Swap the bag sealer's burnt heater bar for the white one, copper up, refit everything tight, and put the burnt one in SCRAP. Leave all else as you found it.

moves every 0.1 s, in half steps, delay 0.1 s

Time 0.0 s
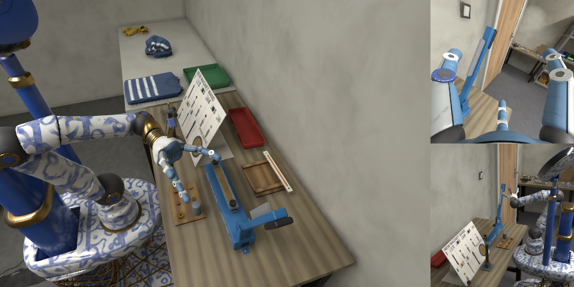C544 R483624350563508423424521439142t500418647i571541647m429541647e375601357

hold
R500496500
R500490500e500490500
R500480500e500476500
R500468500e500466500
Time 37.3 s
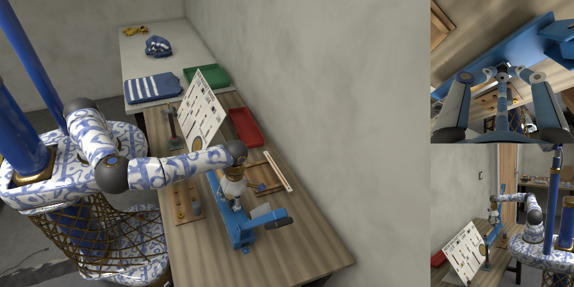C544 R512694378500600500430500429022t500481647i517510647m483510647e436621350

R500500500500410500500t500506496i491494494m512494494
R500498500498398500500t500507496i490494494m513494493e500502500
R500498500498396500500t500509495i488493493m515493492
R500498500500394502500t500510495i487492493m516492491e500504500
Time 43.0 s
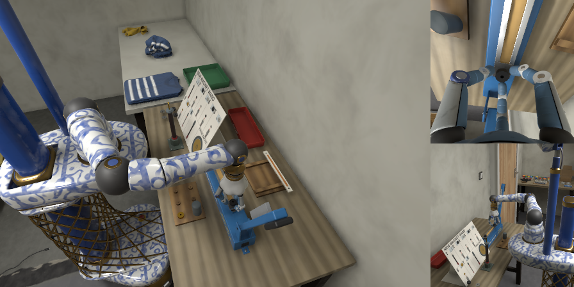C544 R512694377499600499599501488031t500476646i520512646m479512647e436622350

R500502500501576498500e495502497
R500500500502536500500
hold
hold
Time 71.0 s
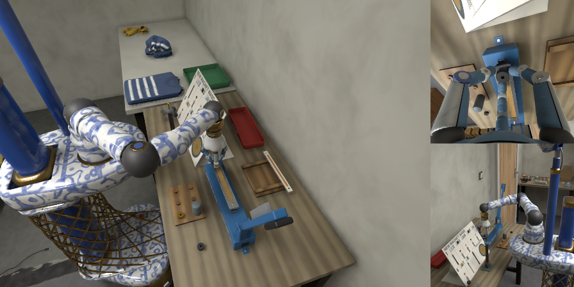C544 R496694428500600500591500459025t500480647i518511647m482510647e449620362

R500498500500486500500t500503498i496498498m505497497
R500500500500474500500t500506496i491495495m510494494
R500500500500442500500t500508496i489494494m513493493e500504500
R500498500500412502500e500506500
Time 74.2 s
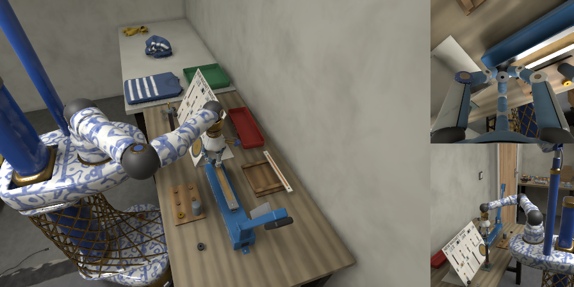C544 R496694428500600500432500426020t500482646i517509646m485509646e449622362

R500496500500524500500t500499500i501501499m499501499
R500496500500556500500t500498500i501501499m498501499e500500500
R500496500500586500500t500498500e500502500
R500498498500598500500i501501500e500500500
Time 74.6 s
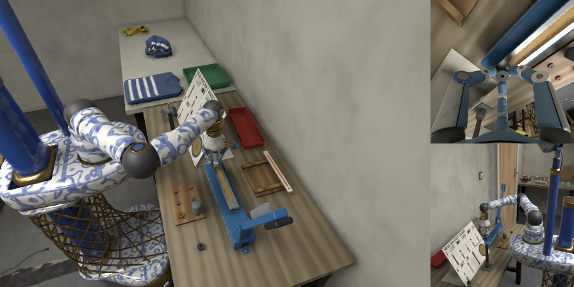C544 R496693428500600499417500445025t500480646i518510646m483510646e449621362

R500500500500602498500t500499500m498501500e500498500
R500500500500602498500t500498501i502501501m498501501e500498500
R498500500502602500500
R500500500502602500500e500498500
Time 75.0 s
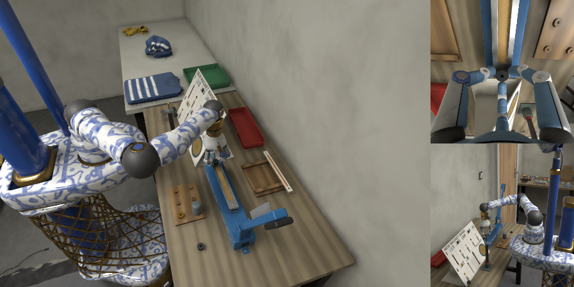C544 R496693428500600499404500528029t500478646i520511646m480511646e449621362

R500500500500600500500t500499500i501501500e502506501
R500500500500602498500
R500500500500602498500e500498500
R500498500500602500500
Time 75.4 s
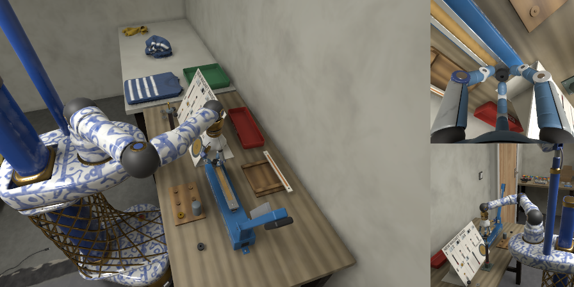C544 R496693428500600499452501587031t500476646i521512646m480511646e449620362

R500498500500602500500e500498500
R500500500501602498500
R500500500501602498500e497500497
R500498500500602500500
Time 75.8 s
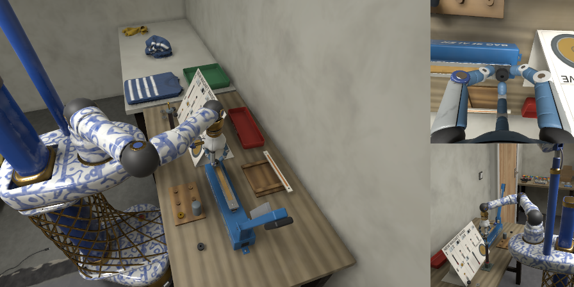C544 R496693428500600499527500596031t500476646i521512646m480511646e449620362

R500500500500602500500e500500500
R500502500502602500500
R500502500502602500500e497500497
R500500500500602498500e500498500
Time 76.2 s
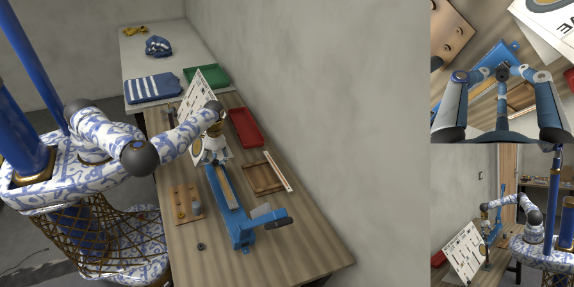C544 R496694428499600500587501549031t500476646i521512646m480511646e449619362

R500502500500600498500e500500500
R498502500500600500500
R500502500502594500500e500500500
R500500500500560498500
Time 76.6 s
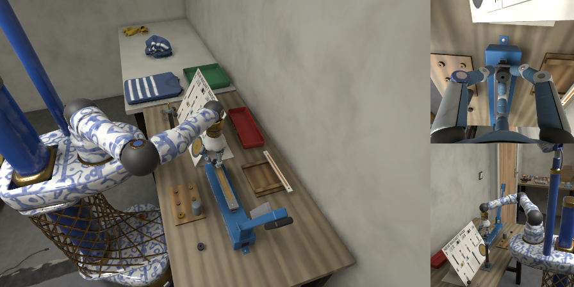C544 R496694428499600500597501474031t500476646i521512646m480511646e449619363

hold
R500500500500502500500
hold
Rt500502500i498499500m502499500
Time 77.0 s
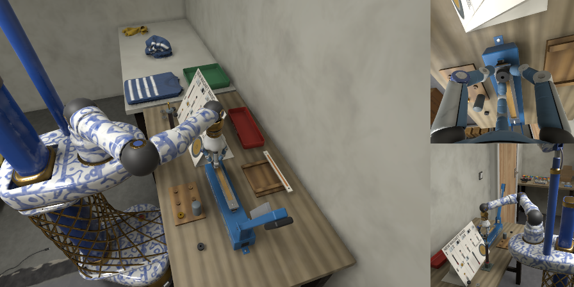C544 R496694428500600499591500458031t500476646i521512646m480511646e449619362

Rt500505500i496498500m504498500
R500500500500498500500
R500500500500496500500t500505500i496498500m504498500
R500498500500494500500t500501500i499500500m501500500
R500498500500486500500t500505498i493496497m507496497
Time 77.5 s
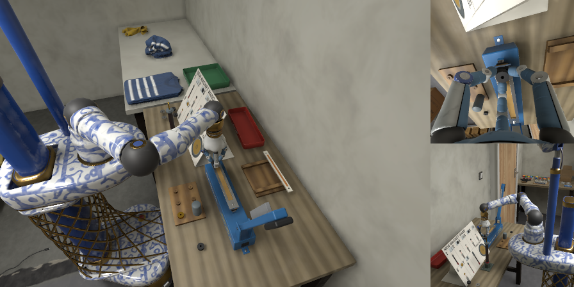C544 R496694428500600500591500459024t500481647i518510646m483510647e449619362

R500500500500472500500t500510495i487492493m514492493
R500500500500442500500t500514493i484490490m517490490e500504500
R500498500500414502500t500513494i485490491e500512498
R500498500500402502500t500512494m517493491
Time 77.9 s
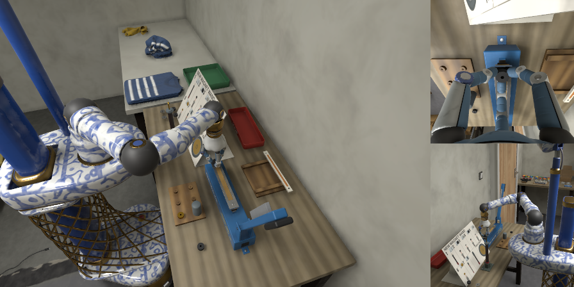C544 R496694428500600500599500484020t500482646i515510646m484508646e449619362

R498498500500398500500i487490492e500502500
R498498500500398500500
R500498500499398502500e503504503
R500498500499398502500
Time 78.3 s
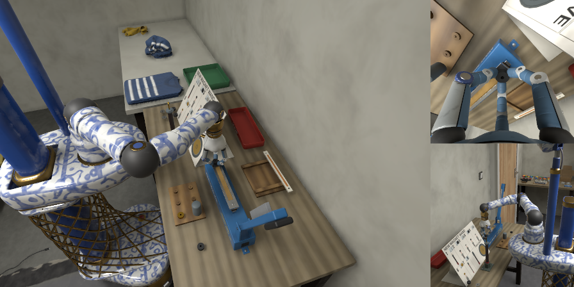C544 R496694428500600500582500557019t500483646i515510645m484508646e449619362

R498498500500400500500e500502500
R498498500500400500500e500502500
R498498500499398502500e500506498
R498498500499398502500
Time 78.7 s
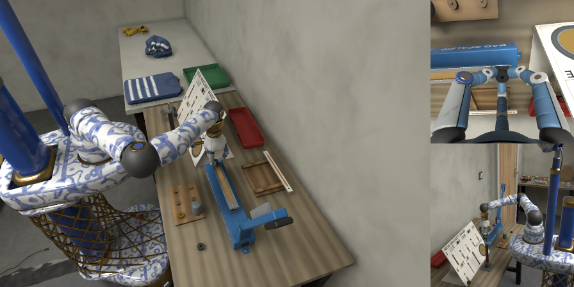C544 R496694428500600500519500598019t500483646i515510645m484508646e449620362

R498498500500398500500e500502500
R498498500500398500500
R500498500500400502500e500500500
R500498500498400500500i488489493e500502500
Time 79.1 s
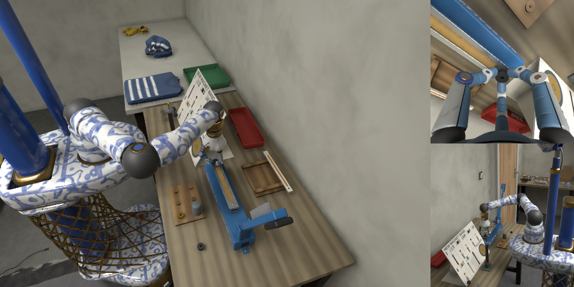C544 R496694428500600500444500583019t500482646i515510645m484508646e449621362

R498498500498398500500
R498498500500398500500e500504500
R500498500500398502500
R500498500500398502500e500502500
